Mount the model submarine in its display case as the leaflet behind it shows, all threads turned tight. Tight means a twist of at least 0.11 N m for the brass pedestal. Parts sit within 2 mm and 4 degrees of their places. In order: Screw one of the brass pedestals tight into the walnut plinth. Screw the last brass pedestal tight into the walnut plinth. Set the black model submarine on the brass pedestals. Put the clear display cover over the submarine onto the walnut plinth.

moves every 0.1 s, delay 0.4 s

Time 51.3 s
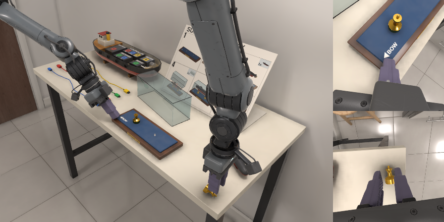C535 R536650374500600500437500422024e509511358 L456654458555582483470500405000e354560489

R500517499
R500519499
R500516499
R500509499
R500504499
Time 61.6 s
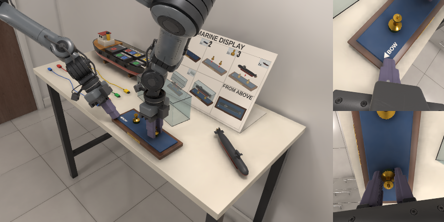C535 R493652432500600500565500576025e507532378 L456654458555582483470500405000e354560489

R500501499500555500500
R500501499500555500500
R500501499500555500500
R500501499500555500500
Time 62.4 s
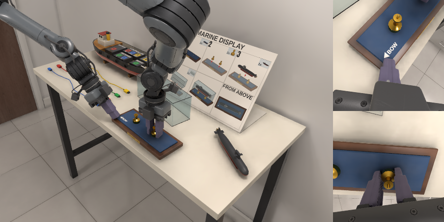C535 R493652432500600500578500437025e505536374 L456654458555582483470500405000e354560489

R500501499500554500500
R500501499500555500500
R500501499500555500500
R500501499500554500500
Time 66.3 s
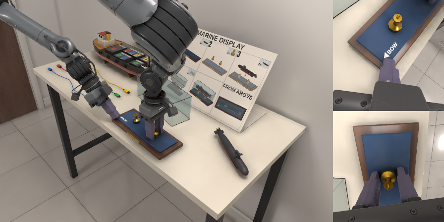C535 R493653432500600500444500417034e500541370 L456654458555582483470500405000e354560489

R500500499500445500500
R501500499500445500500
R501499500500446500500
R500499500500446500500
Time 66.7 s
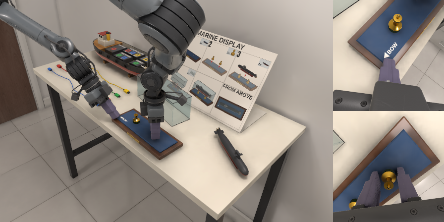C535 R493653432500600500523500403034e503538373 L456654458555582483470500405000e354560489

R500500500500445500500
R500500499500445500500
R501500499500445500500
R501500499500446500500
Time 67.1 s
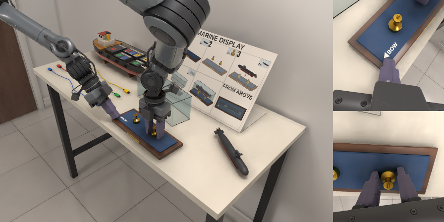C535 R493653432500600500588500452034e505536375 L456654458555582483470500405000e354560489

R500500499500452500500
R500500499500461500466
R500500500500478500500
hold
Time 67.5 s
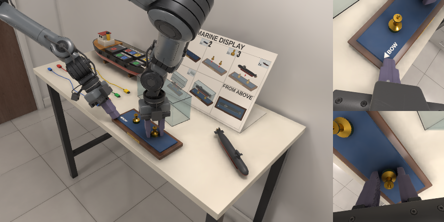C535 R493653432500600500595500533034e507534377 L456654458555582483470500405000e354560489

R500500499
R500500499500504500500
R500500499500518500500
R500500499500533500500
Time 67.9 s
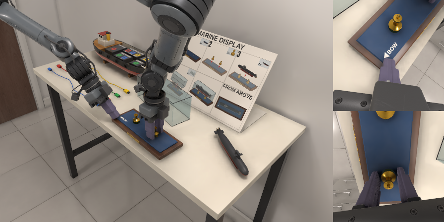C535 R493653432500600500563499578028e508532378 L456654458555582483470500405000e354560489

R500500499500544500500
R500500499500551501500
R500500499500554501500
R500500499500555500500
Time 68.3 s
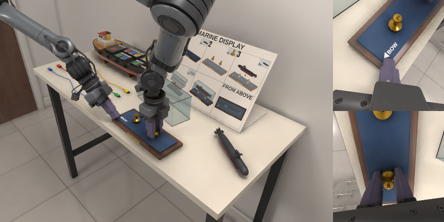C535 R493653432500600500571499571025e507532378 L456654458555582483470500405000e354560489

R500500500500555500500
R500500500500554500500
R500500500500554500500
R500500500500555500500
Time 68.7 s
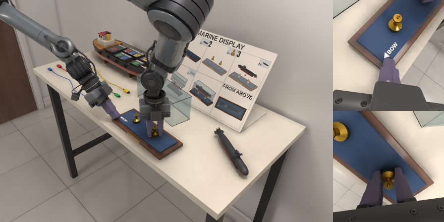C535 R493653432500600500600500505025e506534376 L456654458555582483470500405000e354560489

R500500500500555500500
R500500500500555500500
R500500500500554500500
R500500500500554500500
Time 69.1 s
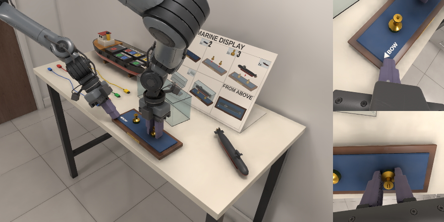C535 R493653432500600500571500430025e504537374 L456654458555582483470500405000e354560489

R500500500500555500500
R500500500500555500500
R500500500500554500500
R500500500500554500500
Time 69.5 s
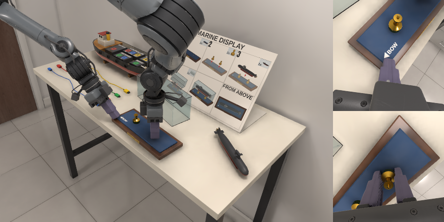C535 R493653432500600500496500400025e502540371 L456654458555582483470500405000e354560489

R500500500500555500500
R501500500500555500500
R501500500500555500500
R501500500500554500500
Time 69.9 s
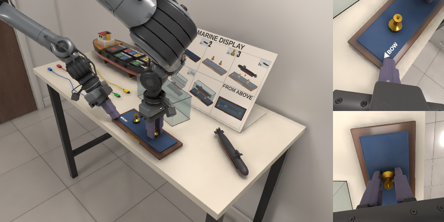C535 R493653432500600500424500435025e498543369 L456654458555582483470500405000e354560489

R500500500500554500500
R500500500500553499500
R500500500500548500500
R500500500500539500510e490508496
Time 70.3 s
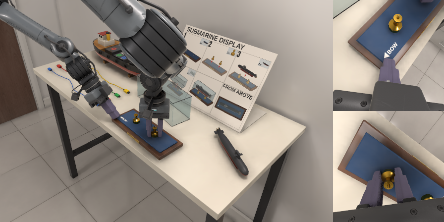C535 R493653432500600500401500513025e494547366 L456654458555582483470500405000e354560489

R501500500500523500509
R501500500500508500500
hold
R500500499
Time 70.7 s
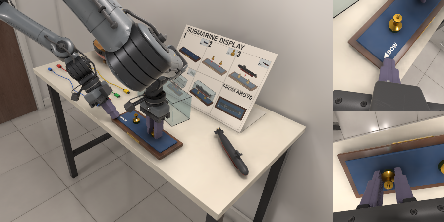C535 R493653432500600500439500579025e487553364 L456654458555582483470500405000e354560489

hold
hold
hold
hold
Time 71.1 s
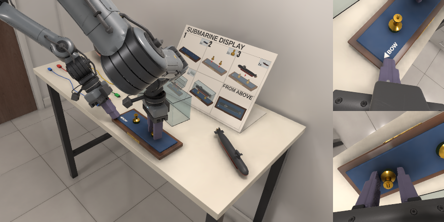C535 R493653432500600500457500590034e486554363 L456654458555582483470500405000e354560489

R500500500500484500500
R500500500500466500500
R501499500500454500500
R501500499500448500500
R501500499500446500500
R500500499500446500500
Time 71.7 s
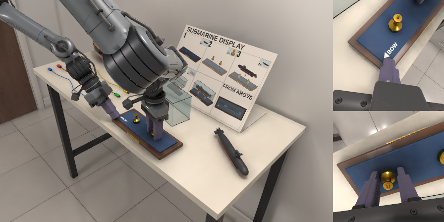C535 R493653432500600500442500581034e487553364 L456654458555582483470500405000e354560489

R500500499500446500500
R500500499500445500500
R500499500500445500500
R501499500500446500500
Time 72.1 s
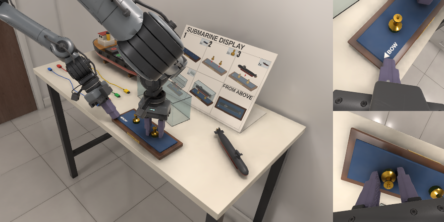C535 R493653432500600500401500517034e493548366 L456654458555582483470500405000e354560489

R500500500500446500500
R500500499500445500500
R500500499500445500500
R501500500500446500500
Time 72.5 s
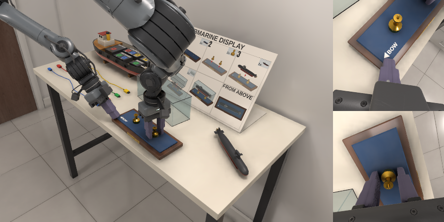C535 R493653432500600500421500438034e498543369 L456654458555582483470500405000e354560489

R501500499500446500500
R500500499500445500500
R500500499500445500500
R501500500500445500500
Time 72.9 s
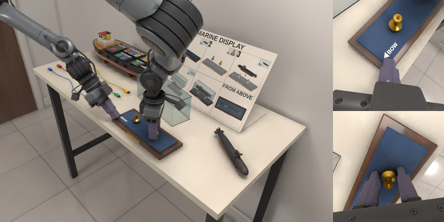C535 R493653432500600500492500400034e501540371 L456654458555582483470500405000e354560489

R501499500500445500500
R500499499500445500500
R500500499500446500500
R501500499500446500500
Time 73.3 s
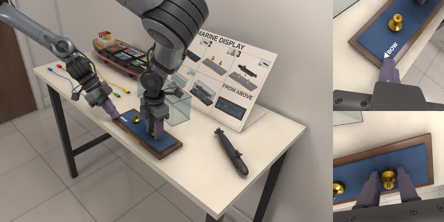C535 R493653432500600500569500427034e504537374 L456654458555582483470500405000e354560489

R501500499500445500500
R500500499500446500500
R500500500500452500500
R500500500500461500466
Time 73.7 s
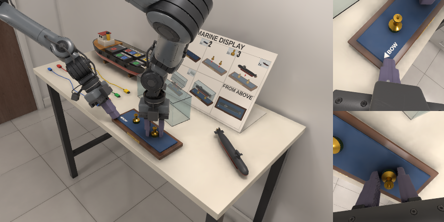C535 R493653432500600500600500502034e506535376 L456654458555582483470500405000e354560489

R500500499500478500500
hold
hold
R500500500500504500500
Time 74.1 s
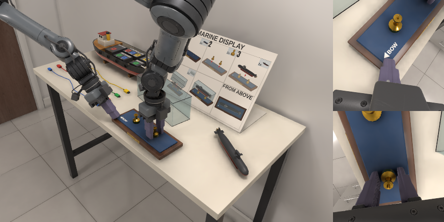C535 R493653432500600500571500570034e507533378 L456654458555582483470500405000e354560489

R500500500500518500500
R500500500500533500500
R500500500500544500500
R500500500500551500500
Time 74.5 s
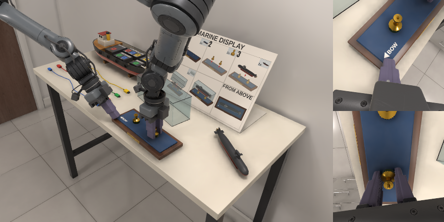C535 R493653432500600500563500578025e508532378 L456654458555582483470500405000e354560489

R500500500500554500500
R500500500500555500500
R500500500500555500500
R500500500500554500500
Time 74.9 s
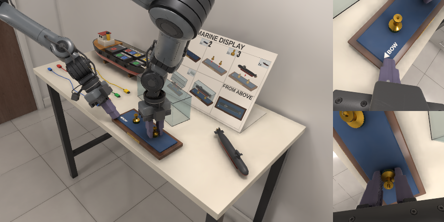C535 R493653432500600500594500535025e507533377 L456654458555582483470500405000e354560489

R500500500500554500500
R500500500500555500500
R500500500500555500500
R500500500500554500500
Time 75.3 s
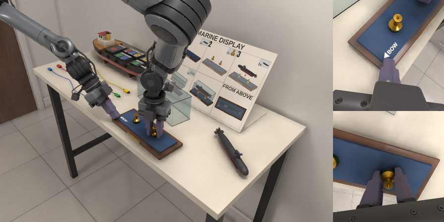C535 R493653432500600500589500454025e505536375 L456654458555582483470500405000e354560489

R500500500500554500500
R500500500500555500500
R500500500500555500500
R500500500500554500500
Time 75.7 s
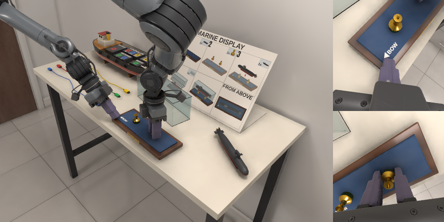C535 R493653432500600500526500404025e503538373 L456654458555582483470500405000e354560489

R500500500500554500500
R500500500500555500500
R500500500500555500500
R501500500500554500500
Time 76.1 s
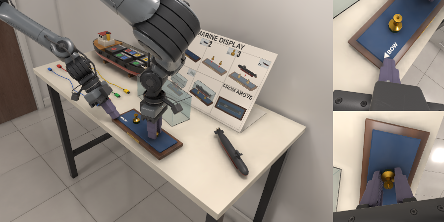C535 R493653432500600500447500415025e500541370 L456654458555582483470500405000e354560489

R501500500500554500500
R500500500500555500500
R500500500500555500500
R500500500500553500500e488510495
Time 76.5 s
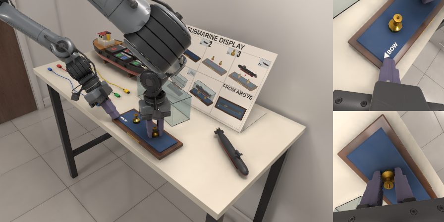C535 R493653432500600500402500482025e496545368 L456654458555582483470500405000e354560489

R500500500500547500500
R500500500500539500510
R500500500500523500509
R500500500500508500500
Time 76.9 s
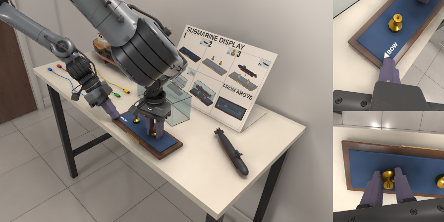C535 R493653432500600500420500560025e491550365 L456654458555582483470500405000e354560489

hold
hold
R501500499
hold
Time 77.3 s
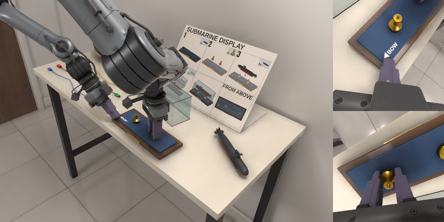C535 R493653432500600500457500590026e486554363 L456654458555582483470500405000e354560489

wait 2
R500500500500484499500
R500500500500466500500
R501499500500454500500
R501500499500448500500
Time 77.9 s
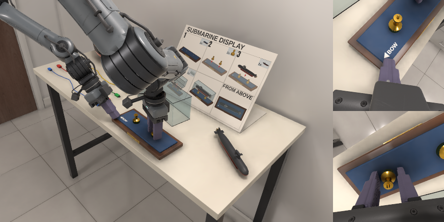C535 R493653432500600500457500590034e486554363 L456654458555582483470500405000e354560489

R500500499500446500500
R500500499500446500500
R500500499500446500500
R500500499500445500500
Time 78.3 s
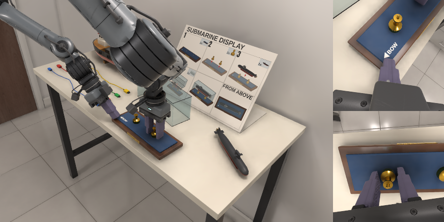C535 R493653433500600500416500555034e490551365 L456654458555582483470500405000e354560489

R500499500500445500500
R501499500500445500500
R501500500500446500500
R501500499500446500500
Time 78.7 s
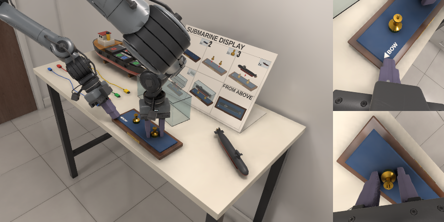C535 R493653432500600500403500476034e496545367 L456654458555582483470500405000e354560489

R500500499500445500500
R500500499500445500500
R500500499500445500500
R500500500500445500500
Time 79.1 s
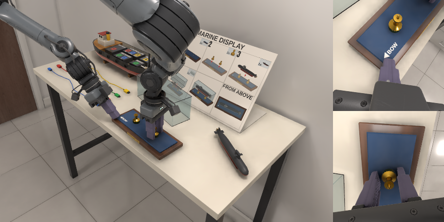C535 R493653432500600500452500412034e500541370 L456654458555582483470500405000e354560489

R501500500500446500500
R501500499500446500500
R500500499500445500500
R500500499500445500500
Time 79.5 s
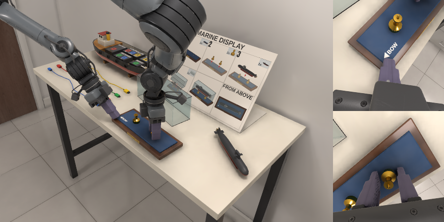C535 R493653432500600500534500406034e503538373 L456654458555582483470500405000e354560489

R500500499500445500500
R501499499500445500500
R501499500500446500500
R501500500500447500500
